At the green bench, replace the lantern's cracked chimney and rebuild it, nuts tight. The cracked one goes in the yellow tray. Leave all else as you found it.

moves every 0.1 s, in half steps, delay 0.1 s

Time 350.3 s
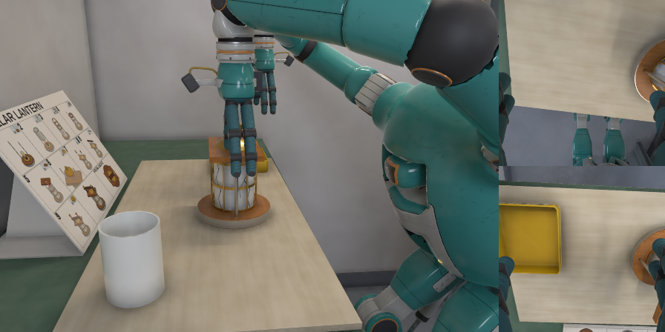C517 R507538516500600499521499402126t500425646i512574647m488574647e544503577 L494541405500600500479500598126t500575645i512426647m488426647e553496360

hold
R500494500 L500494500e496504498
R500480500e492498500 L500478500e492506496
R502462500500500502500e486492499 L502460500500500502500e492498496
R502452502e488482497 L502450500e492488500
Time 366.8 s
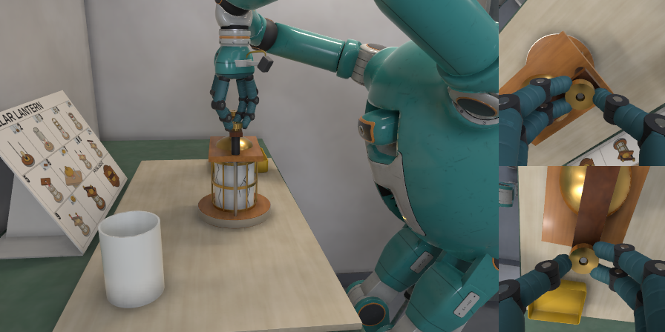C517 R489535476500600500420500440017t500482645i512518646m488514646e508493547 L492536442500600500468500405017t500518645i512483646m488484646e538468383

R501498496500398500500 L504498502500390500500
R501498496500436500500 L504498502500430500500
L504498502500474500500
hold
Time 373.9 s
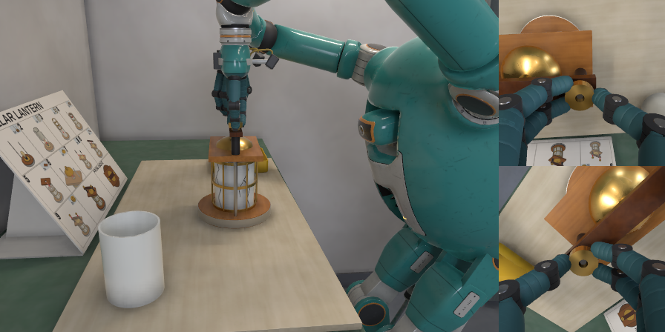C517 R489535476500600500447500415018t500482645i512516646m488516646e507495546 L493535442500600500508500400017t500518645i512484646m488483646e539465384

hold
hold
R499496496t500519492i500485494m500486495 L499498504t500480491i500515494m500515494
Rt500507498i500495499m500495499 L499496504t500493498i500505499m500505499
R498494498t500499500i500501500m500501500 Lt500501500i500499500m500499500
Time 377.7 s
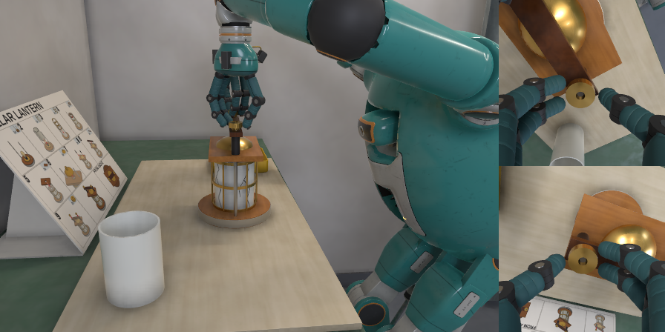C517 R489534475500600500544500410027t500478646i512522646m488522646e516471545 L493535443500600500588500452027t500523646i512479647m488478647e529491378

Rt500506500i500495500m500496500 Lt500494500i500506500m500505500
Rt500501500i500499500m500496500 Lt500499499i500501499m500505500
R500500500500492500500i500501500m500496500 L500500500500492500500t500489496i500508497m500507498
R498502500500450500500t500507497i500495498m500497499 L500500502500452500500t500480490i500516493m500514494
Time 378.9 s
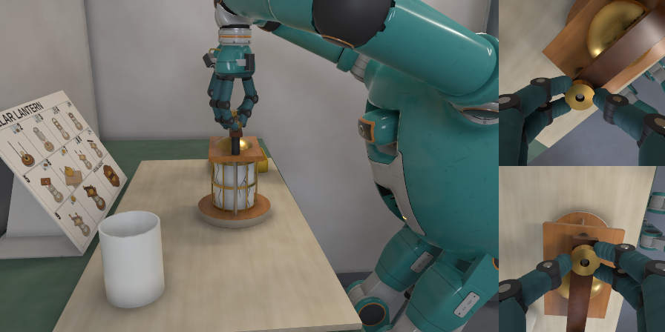C517 R489535475500600500584500554017t500483645i512519646m488517646e512480546 L493536443500600500538500593017t500518645i512483646m488484646e531485379

R500498500498382500500 L498498502500382500500
R500498502498382500500e496512503 L498498500500380500500
R500498502500382500500 L498498500500382500500
R498498502500382500500 L498498500500382500500
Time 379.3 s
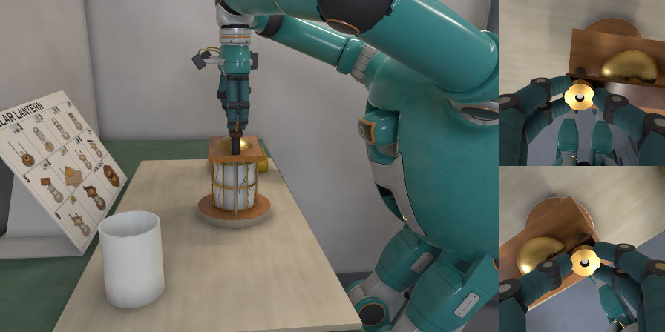C517 R489534475500600500524500597017t500483645i512519646m488517646e510484546 L492535443500600500462500593017t500518645i512483647m488483646e533480379

R498498502500382500500 L498498500500380500500
R498498502500382500500 L498498498500382500500e509478505
R498498500500382500500e496514501 L500498498500382498500
R498498500498382500500 L500498498500380498500
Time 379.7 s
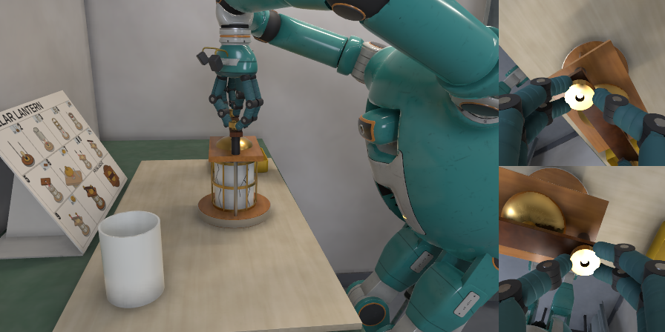C517 R489535475500600500440500580017t500483645i512518646m488517646e509488546 L492535443500600500405500530017t500518645i512483646m488483646e534476380

R498498500498382500500 L500498498500382500500
R498498500500382500500 L502498498500382500500
R498498498500380500500e497510496 L502498500500380500500e511476507
R498498498500382500500 L502498500500382500500
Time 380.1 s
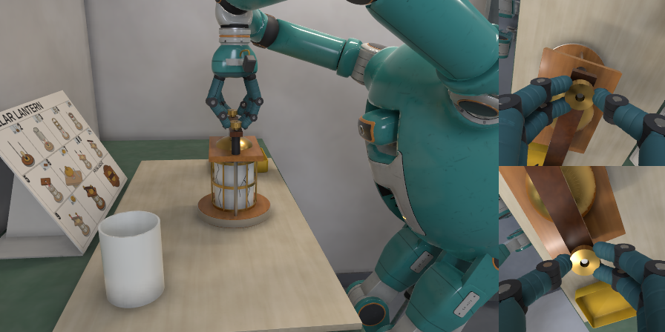C517 R489535476500600500400500505017t500483645i512518646m488517646e508491546 L492535443500600500417500445017t500518645i512483647m488483646e536472382

R498496498500382500500 L502498500500382500500
R499496496500380498500 L502498500500382500500e512472514
R499498496498388498500 L502498502500390500500
R499498496498430500500 L502498502500430500500
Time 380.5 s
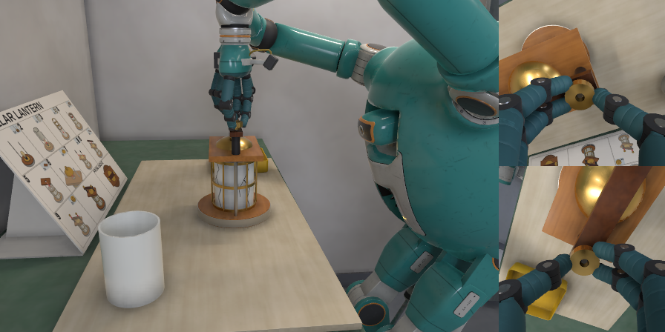C517 R489535476500600501433501426017t500483645i512518646m488517646e507495546 L492535442500600500489500401017t500518645i512483647m488484646e539466384

hold
R501498494500496500500
L502498502500500500500
hold
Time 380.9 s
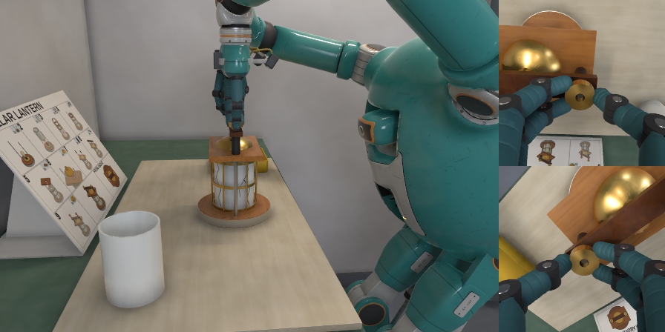C517 R489535476500600500449501414017t500483645i512518646m488517645e507495546 L492535442500600500510500401017t500518645i512483647m488484646e539465384

hold
R501496494t500520491i500484494m500487495 Lt500480492i500516494m500514495
R501494494t500507498i500495499m500496499 L500496502t500493498i500506499m500505499
Rt500499500i500501500m500501500 Lt500501500i500499500m500499500
R502494496498508502500t500498500i500502500m500502500 L500496502500510500500t500502500i500498500m500498500
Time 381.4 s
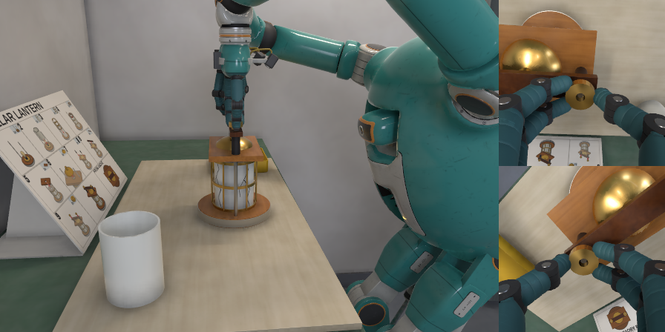C517 R489534476500600500449501414020t500481646i512519647m488517646e507495546 L492535442500600500510500401020t500520646i512482647m488483647e539465384

R502494496500550502500t500498500i500503500m500503500 L500496500500550500500t500502499i500497499m500497499
R502496496500594500500t500498499i500504500m500503500e506480503 L500498500500594500500t500503499i500496499m500496499
R501500496500614500500i500503500m500503500 L498500498500614500500m500496500
R500500500500618500500m500501500 L498502500500618500500
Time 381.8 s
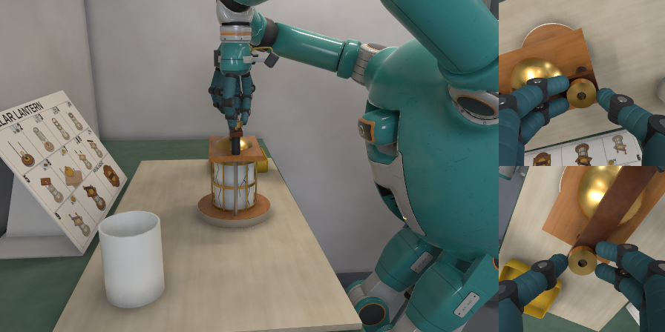C517 R489534475500600500411500455027t500478645i512522646m488521646e508492546 L492534443500600500455500411027t500523645i512479646m488479646e537469383

R500500500500620500500t500499500 L498502500500620500500i500498500e491520493
R500500500500620502500t500499500m500501500 L500500500500620500500
R500500498500618502500t500498500 L500498502502618500500m500499500
R500500498500618500500i500501500m500502500e506482503 L500500500500618500500t500501501
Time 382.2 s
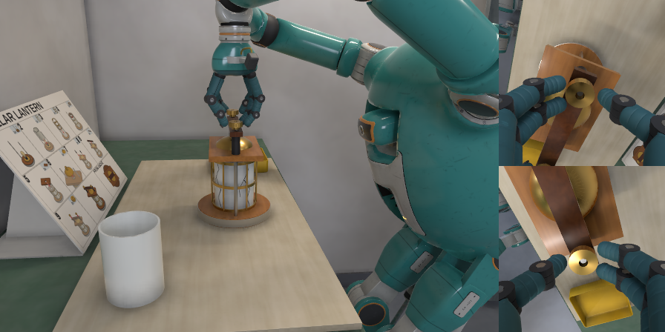C517 R489534475500600500413500550029t500476645i512523646m488522646e509489546 L492534443500600500401500490029t500524645i512477646m488477646e535474381

R498500498500620500500 L500500500500620502500
R498500500500620502500 L502500502500620500500
R500500500500616502500 L500502500500618500500e492518497
R500500500500616500500e508478501 L500500502500618500500
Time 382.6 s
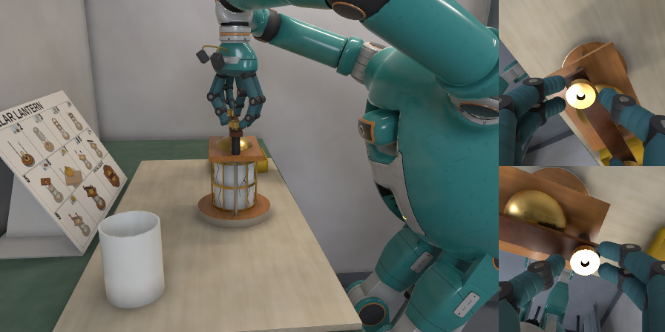C517 R489534475500600500473500596031t500475645i512524647m488523646e510486546 L492535443500600500422500563031t500525646i512477646m488477646e533479380

R498500500500618500500 L502498500500618500500
R498500500500618500500 L502500500502616500500
R498502502500620500500 L502504500500618500500
R498498502500618502500 L500500500500620502500
